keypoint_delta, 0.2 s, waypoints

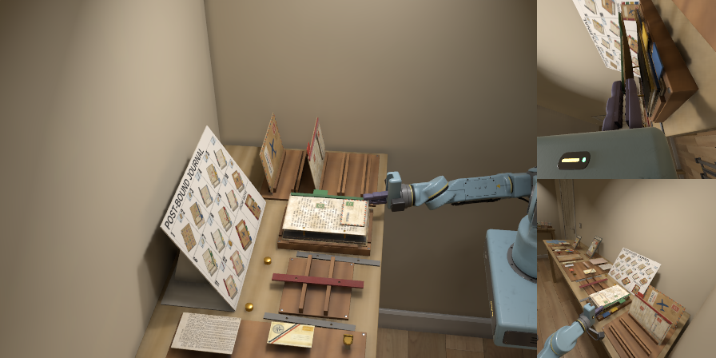R 211 1180 1428, -100 1 -8, 0 100 5, 5. Base. Camera 1240, -3 61 79, 100 5 0

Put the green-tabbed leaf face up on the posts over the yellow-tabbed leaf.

R500502500500507500500497500 B500500500
